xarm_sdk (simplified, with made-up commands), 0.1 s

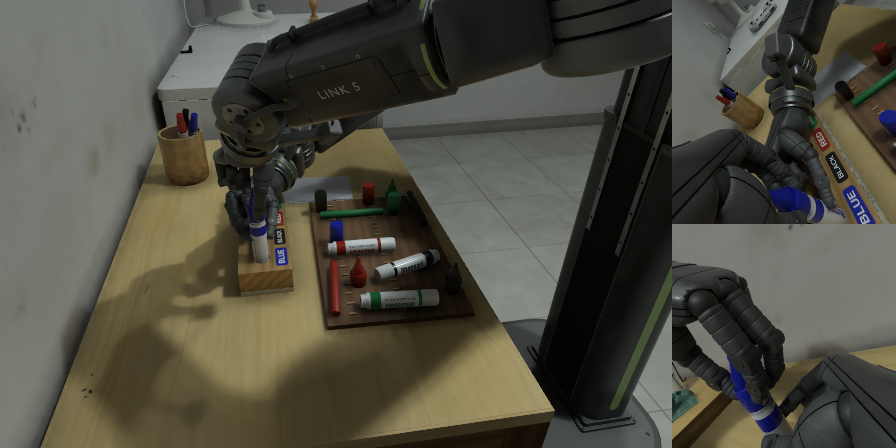R 575 118 827, -16 93 -34, 98 18 2, 7, tips 12 26 104, 13 53 105, 6 38 53, -9 36 47, -18 35 43. L 574 123 871, 8 3 -100, -17 99 1, 15, tips 13 -26 104, 20 -53 105, 6 -53 105, -8 -34 49, -18 -34 44. Base. Camera 555 682 1195, -13 -83 -54, -99 16 -1
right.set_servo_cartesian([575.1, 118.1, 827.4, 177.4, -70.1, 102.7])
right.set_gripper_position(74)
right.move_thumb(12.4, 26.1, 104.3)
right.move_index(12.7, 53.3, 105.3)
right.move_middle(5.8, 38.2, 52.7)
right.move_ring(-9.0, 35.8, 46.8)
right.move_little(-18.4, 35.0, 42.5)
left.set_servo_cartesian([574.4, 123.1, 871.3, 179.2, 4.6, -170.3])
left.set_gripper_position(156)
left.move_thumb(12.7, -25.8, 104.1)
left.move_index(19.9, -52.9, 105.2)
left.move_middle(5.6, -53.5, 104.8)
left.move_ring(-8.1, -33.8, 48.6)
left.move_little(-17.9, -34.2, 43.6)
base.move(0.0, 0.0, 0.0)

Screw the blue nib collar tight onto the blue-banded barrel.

right.set_servo_cartesian([575.0, 118.0, 827.3, 177.4, -70.1, 102.8])
right.set_gripper_position(0)
right.move_thumb(13.8, 45.8, 97.2)
right.move_index(15.7, 34.5, 98.2)
right.move_middle(5.8, 38.3, 52.7)
right.move_ring(-9.1, 36.0, 46.5)
right.move_little(-18.1, 35.0, 42.5)
left.set_servo_cartesian([573.6, 122.4, 870.6, 180.3, 9.5, -204.1])
left.set_gripper_position(6)
left.move_thumb(13.6, -39.0, 100.0)
left.move_index(18.8, -46.3, 103.4)
left.move_middle(5.3, -47.3, 102.2)
left.move_ring(-8.1, -34.8, 47.8)
left.move_little(-17.8, -35.2, 42.7)
